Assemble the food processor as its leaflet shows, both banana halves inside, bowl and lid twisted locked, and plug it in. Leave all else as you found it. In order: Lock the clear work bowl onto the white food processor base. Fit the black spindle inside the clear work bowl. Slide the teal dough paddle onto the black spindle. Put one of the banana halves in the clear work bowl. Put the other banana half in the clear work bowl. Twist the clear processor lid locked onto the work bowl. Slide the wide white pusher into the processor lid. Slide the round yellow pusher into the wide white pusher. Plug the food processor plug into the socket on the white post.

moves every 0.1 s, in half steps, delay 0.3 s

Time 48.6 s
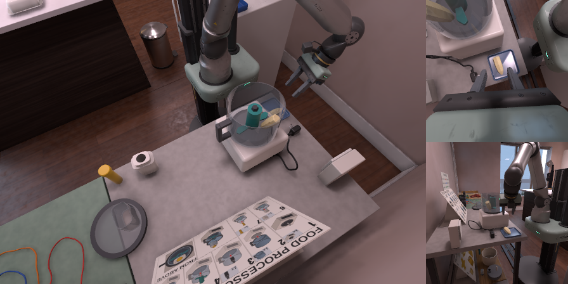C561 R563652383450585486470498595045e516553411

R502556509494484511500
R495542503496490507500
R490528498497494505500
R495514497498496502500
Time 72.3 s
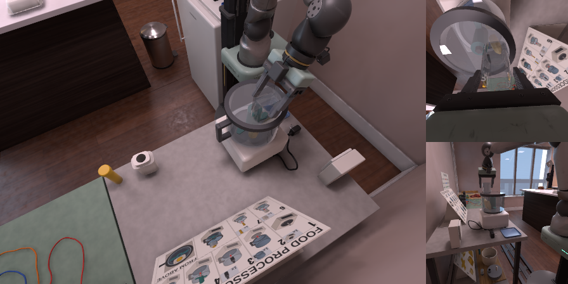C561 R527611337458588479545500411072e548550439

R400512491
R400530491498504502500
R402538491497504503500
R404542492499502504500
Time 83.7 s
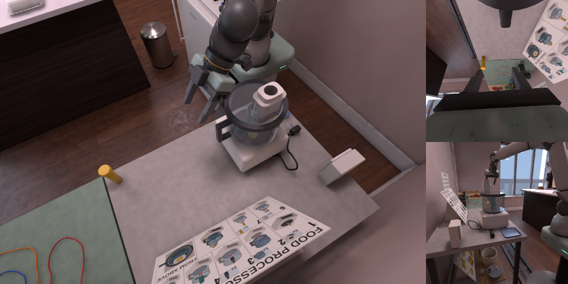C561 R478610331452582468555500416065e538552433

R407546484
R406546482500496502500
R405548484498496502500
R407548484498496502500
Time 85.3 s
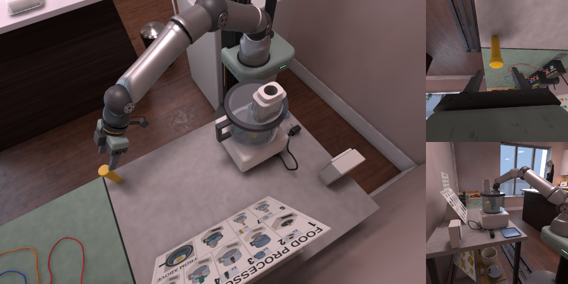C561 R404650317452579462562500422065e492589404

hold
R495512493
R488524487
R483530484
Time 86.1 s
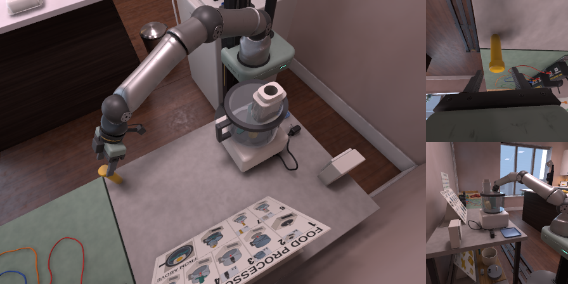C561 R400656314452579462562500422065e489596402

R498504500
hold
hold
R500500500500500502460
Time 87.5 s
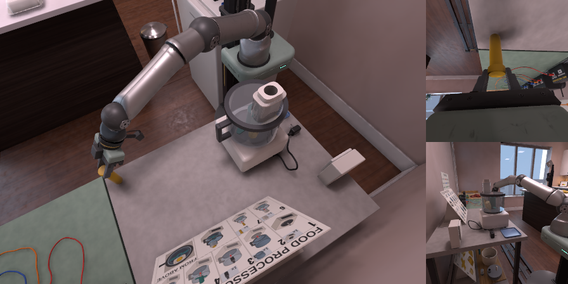C561 R398660312452579462562500422038e487602400

R504474501500498500500
R512448503500496500500
R533430507500494500500
R555424510500492500500
R569420513500490500500
R575424514500488498500
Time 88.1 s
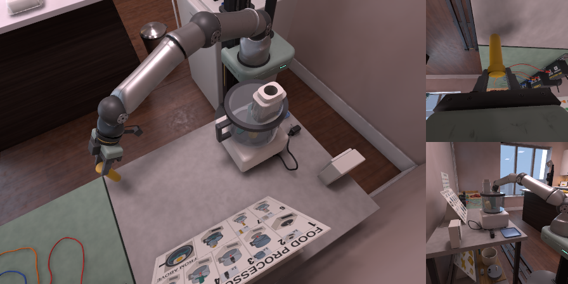C561 R400653312452579461564500423038e488598401

R576426516500488498500
R579428515500488500500
R581432515502488500500
R581434515502486498500
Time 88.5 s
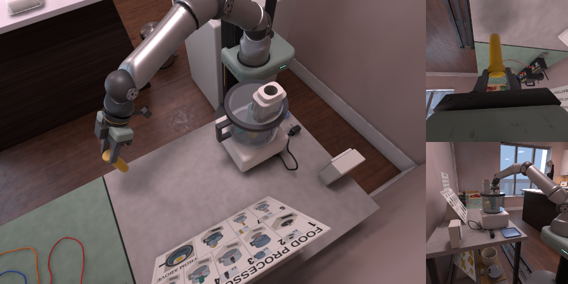C561 R415636315456578457570500428038e497580408

R583432516500486498500
R582434518500486500500
R585436516500486500500
R585436516500486498500
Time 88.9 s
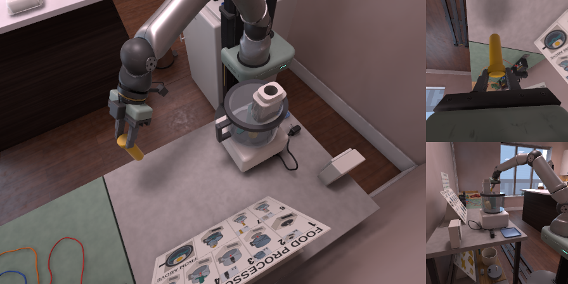C561 R433620318460579453577500436038e508566418

R586436516500486498500
R586438516502484500500
R586440516502484500500
R586440516500486500500
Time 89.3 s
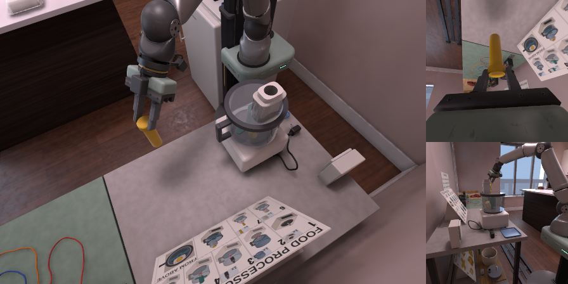C561 R452605322466579448583500445038e518557428

R588440519500486500500
R588442517500486498500
R590444517500486498500
R590446517500486500500
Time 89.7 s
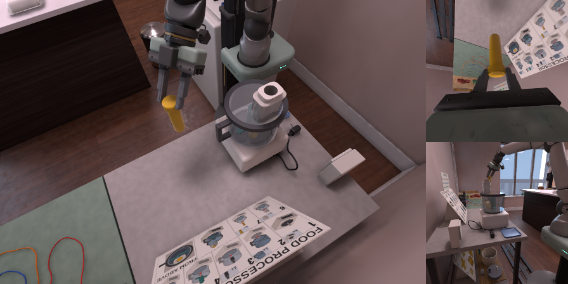C561 R472592326472578445589500454038e526551439

R592446518500486500500
R592448518500486500500
R592450520500488500500
R594454520500488500500
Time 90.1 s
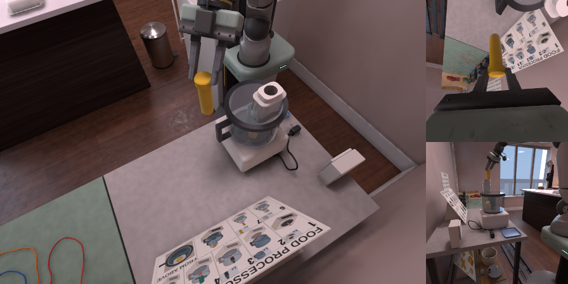C561 R492579330478579442593500464038e533547447

R590462517500488498500
R584472518500490498500
R572488516500492500500
R561502513500494500500
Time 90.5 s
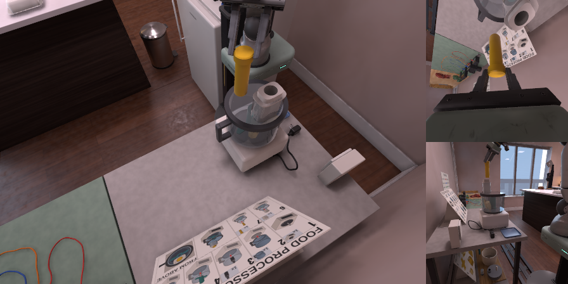C561 R511570334483579441596500473038e538546455

R540516506502496500500
R520524502
R506516501500498500500
hold
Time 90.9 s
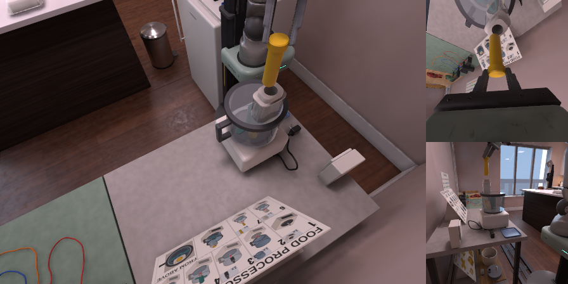C561 R528567337487579440598500479038e540545459

R500502500
R500502500
R500502500
R500514500
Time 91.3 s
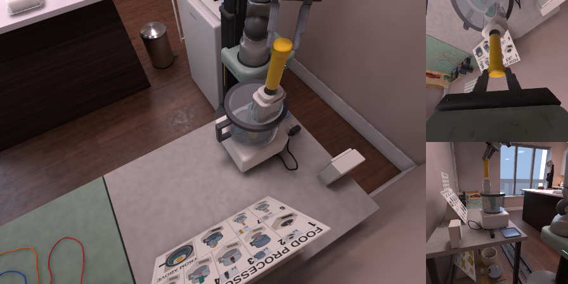C561 R530570337488579440598500480038e541545461

R500530498
R500536498498500498500
R500538500
R500538500500500500500
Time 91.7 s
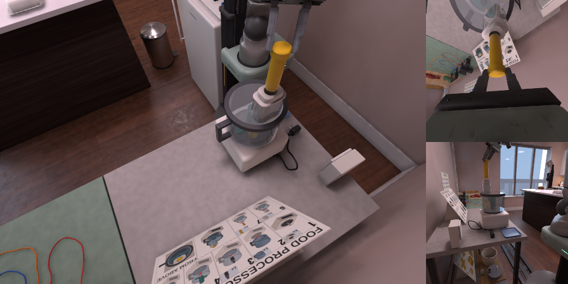C561 R530572337488579440598500480038e541545461

R500538500
R500538502
R500538502
R500538500
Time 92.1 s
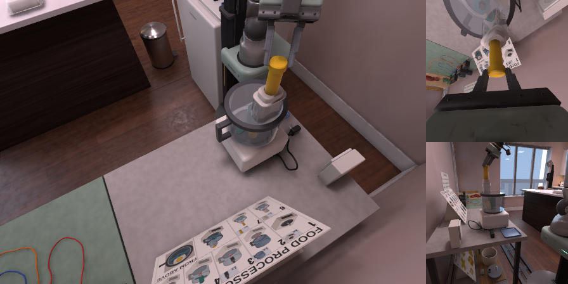C561 R530581337488579440598500480038e541545462

R500538500
R500538500
R500536500
R500532500
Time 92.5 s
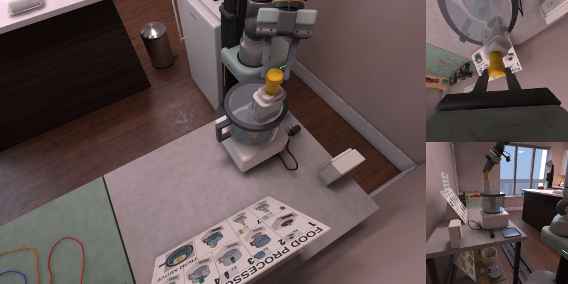C561 R530588337488579440598500480038e541545463

R500524500
R500514500
hold
hold
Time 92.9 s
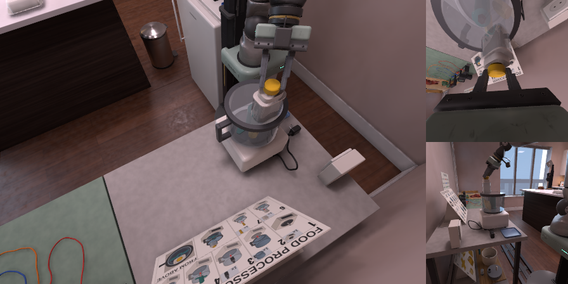C561 R530597337488579440598500480038e541545463

R500500500500500500500
hold
hold
hold
R500500500500500500518
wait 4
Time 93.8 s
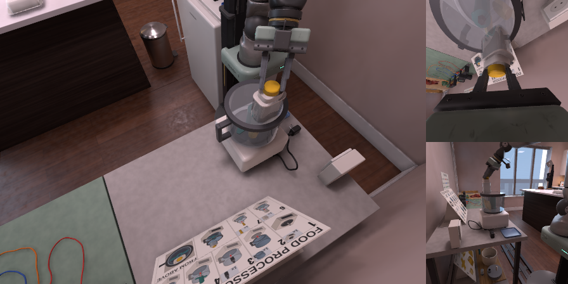C561 R530598337488579439598500480043e541545463

hold
R507484516504498499504
R518470532509496498500
R548484541517490497500
R579512540527484498500
R594544530535480497500
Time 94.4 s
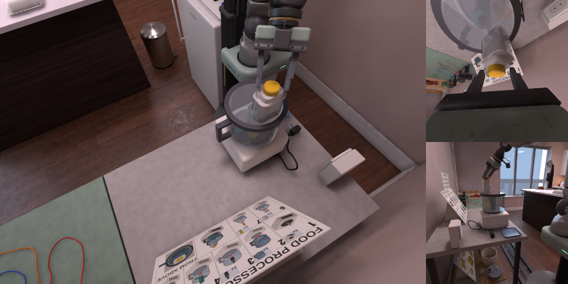C561 R530597338489579440598500481056e541545464

R593568522540476496500
R585588516543474499500
R577594514543474501500
R567600512544472503500
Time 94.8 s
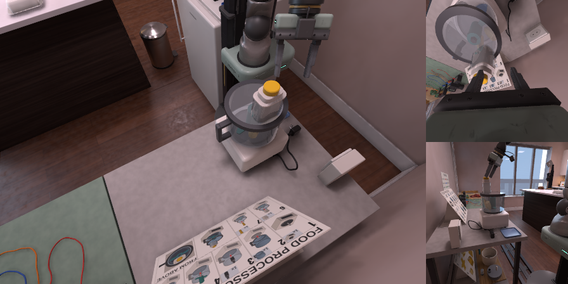C561 R545598347496589455600500492060e542545463

R557604510546472506500
R549606510545472508500
R541608509543472509500
R531608509540474513500
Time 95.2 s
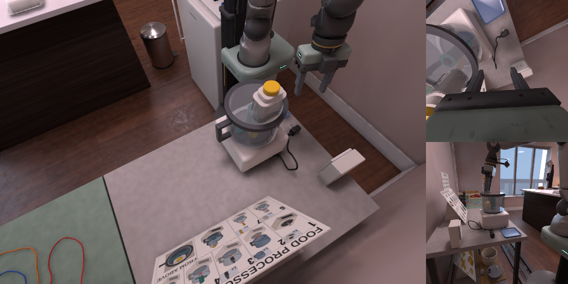C561 R563619350501599487599501512060e543548445

R523606507538476514500
R515598505532478513500
R509588504526482512500e518558426
R505572505520486510500
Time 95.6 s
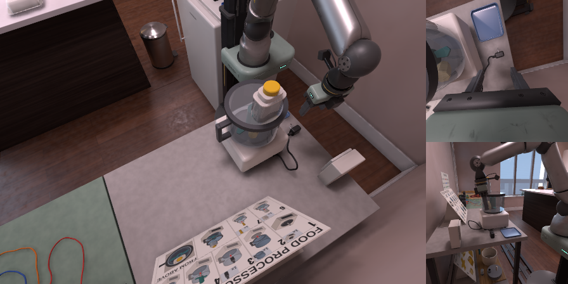C561 R572643352493598520594500533060e547558421

R502560502517490508500
R500548502511492506500
R498538502507494506500
R500520502
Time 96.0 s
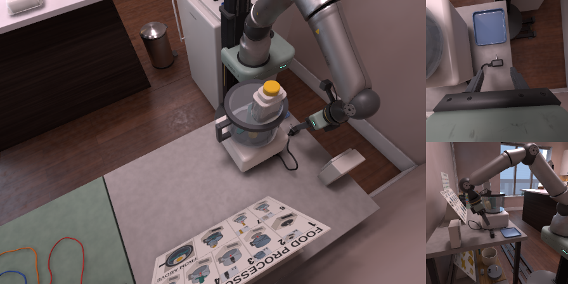C561 R574663353480590539589500546060e551570404

hold
R500500500500500500500
hold
R500502500
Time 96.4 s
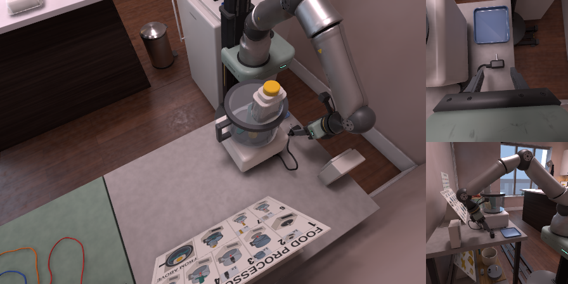C561 R574671354474586543586500550060e554576399

R496512507
R493526513500502498500
R492532517
R490532516
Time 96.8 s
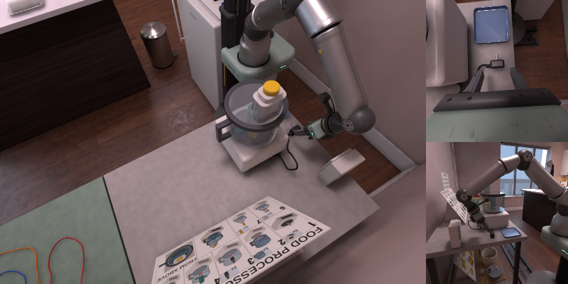C561 R574671354474586543586500550060e554576399

R493526515
R494520511
R497512505
hold
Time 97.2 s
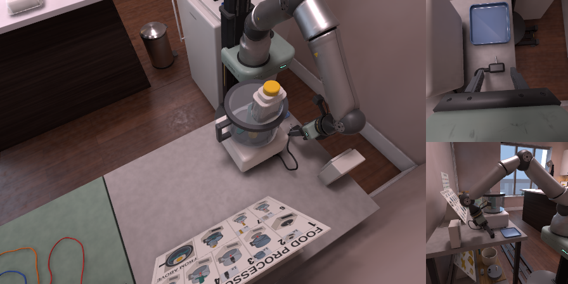C561 R573677357475586544587500550060e553577398

hold
hold
R500500500500500500460
R500500500500500500460
R500500500500500500460
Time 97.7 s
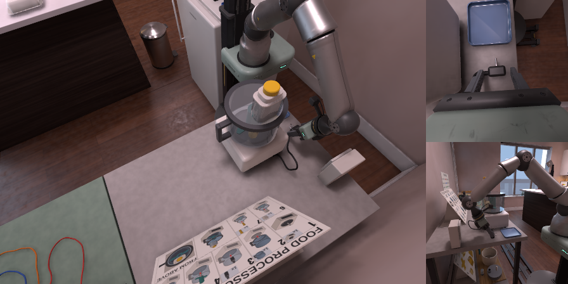C561 R572680358475586544587500550060e553577398

R500500500500500500490
R500500500500500500490
R500500500500500500490
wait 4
R500478498498496500500
R500460498498490498500
R501462496495474493500
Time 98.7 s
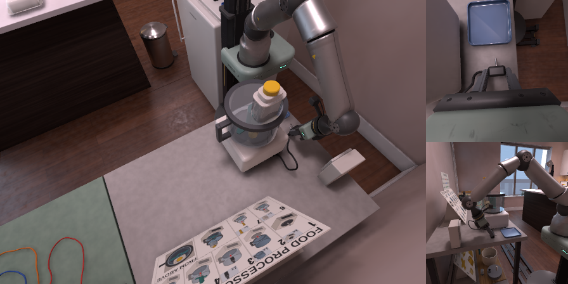C561 R572680358475586544587500550039e553577398

R501474488492458490500
R501478486490450488500
R503484486488448487500
R503486488488448487500
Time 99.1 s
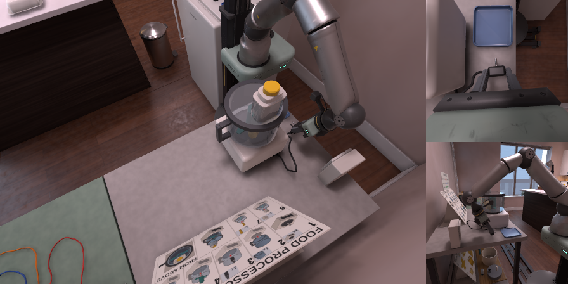C561 R572674358474588539581498558039e552573402

R504488489490446488500
R505488487491446486500
R505490487489448485500
R506490489488446487500
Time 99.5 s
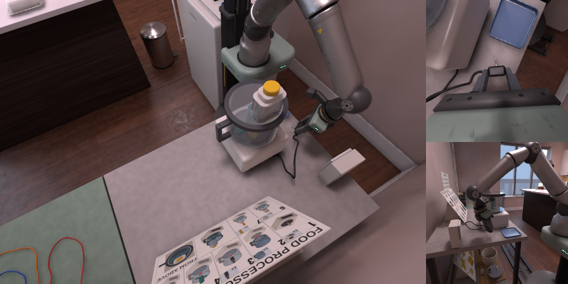C561 R572670355470593521552498585039e551567408

R506490489490446490500
R507490487491446492500e477484522
R509490488491446494500e477486520
R508490490491446496500
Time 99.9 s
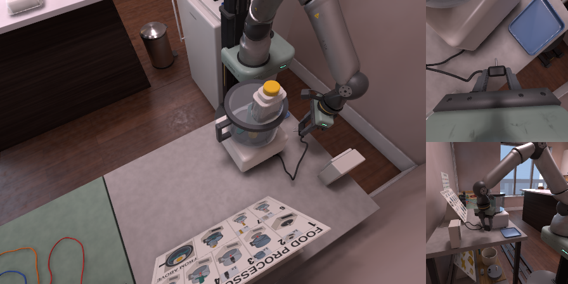C561 R573668352476597502512502599039e547561415

R510490492492444500500
R510492490493444505500
R510492490492446509500
R510494492493448515500
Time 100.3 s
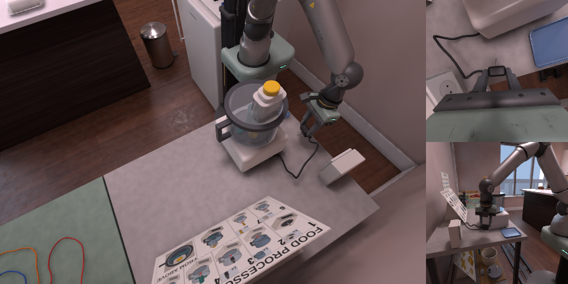C561 R575666350483597486471508595039e543558420

R510494492492448519500
R512496490491450521500
R510496492491452525500
R510498492490452528500
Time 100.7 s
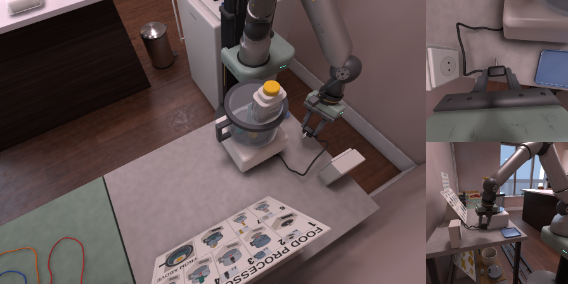C561 R577664348484595474434509574039e542557422

R510498492489454530500
R512498492489458532500
R512498492489458534500
R510498492488460536500
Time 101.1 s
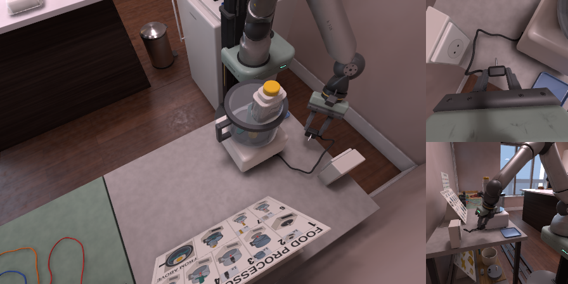C561 R579664346479590463412500548039e545556423

R510500490488460538500
R513502488489462541500e520514482
R513500488489466541500
R511502486489470543500
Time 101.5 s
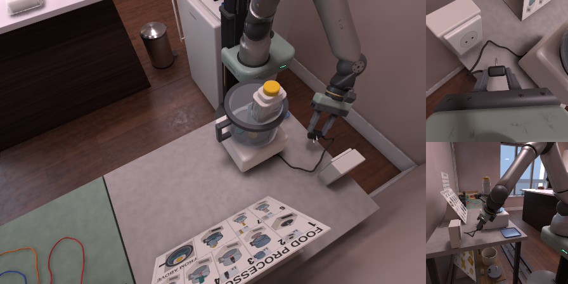C561 R581663344472580447404478517039e551557423

R511502486490472547500
R510504484490478549500
R510504482487482550500
R508506481487486552500
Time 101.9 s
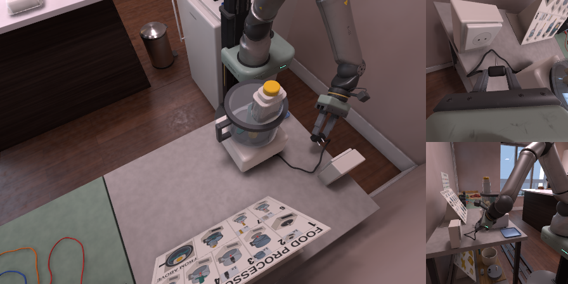C561 R584664341465563431417445493039e556560419

R506506481487490552500
R508506481487494552500
R508506483487494550500
R508506483486494544500e544552475
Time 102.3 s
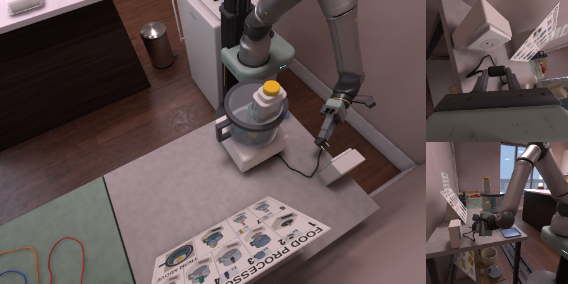C561 R586665337455540421446416488039e567568412

R505504485488496536500e536546477
R504504489491498531500e530536486
R506502493493498523500e524528491
R503502497497498514500
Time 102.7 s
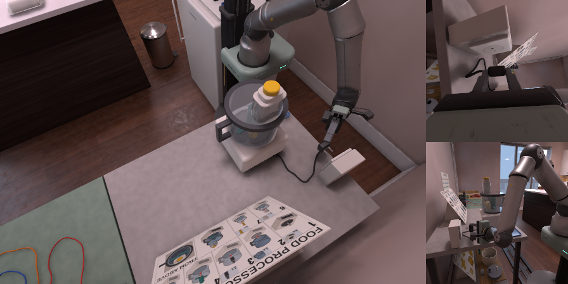C561 R588666333448513416482402495039e579580405

hold
hold
hold
R501500494
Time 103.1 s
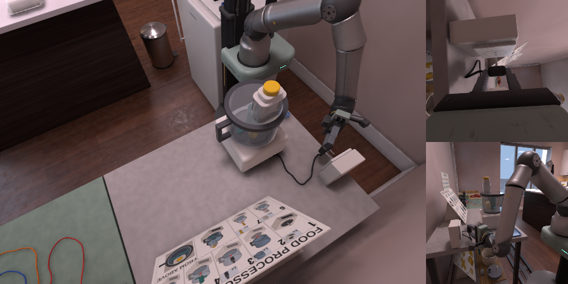C561 R589667331448500414500400500039e584586403

R504500489500498500500
R504500489
R504500491
R504500489
R506500489
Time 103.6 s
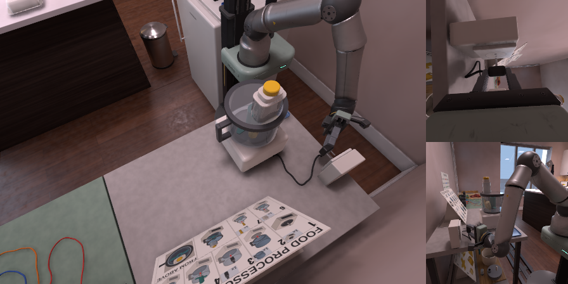C561 R589667330449500414500400500039e584586403

R506500491
R504500489
R504500491
R504500491500498498500
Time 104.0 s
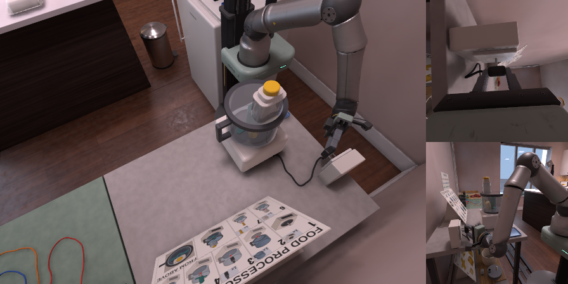C561 R591667328449500414500400500039e585587402

R504500491
hold
hold
hold
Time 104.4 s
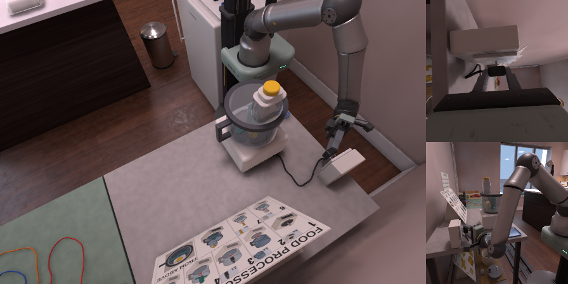C561 R591667327449500414500400500039e585588402

R504500491
R507500485500496500500
R508500483500494500500
R509500479500492498500
R511500478500490498500
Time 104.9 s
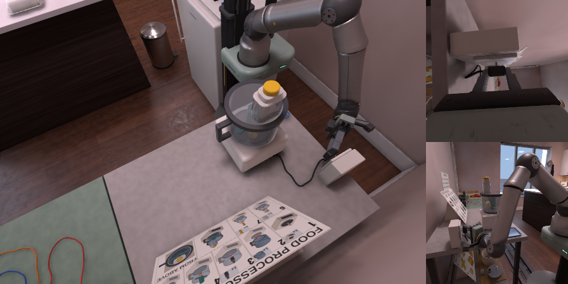C561 R592667326449500414500400500039e585588402

R511500476
R508500481500492498500
hold
R504500491500498498500
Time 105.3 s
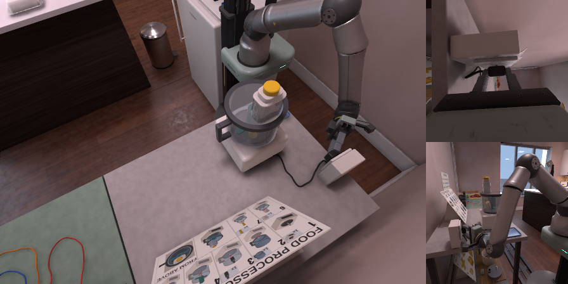C561 R592667324451500413501400500039e585588402

R500500500500502498500
R498500502500502498500
hold
hold
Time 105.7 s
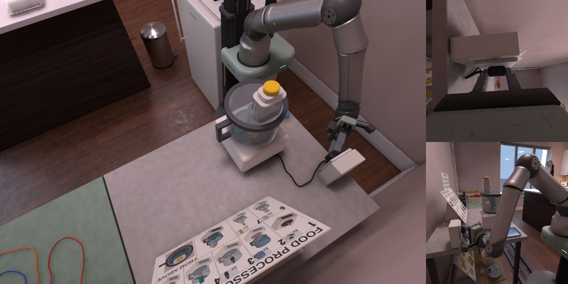C561 R593667324450500413500400500039e585588402

R498500502500502500519
hold
hold
hold
hold
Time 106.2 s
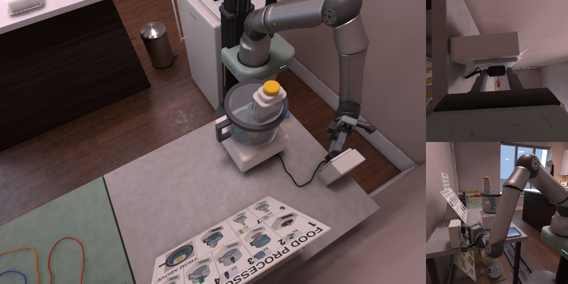C561 R592667324450500414501400500058e585588402

hold
R512500521e502498502
R525500544e510496510
R538496563e520492521
R542490572e523488527
R539472566
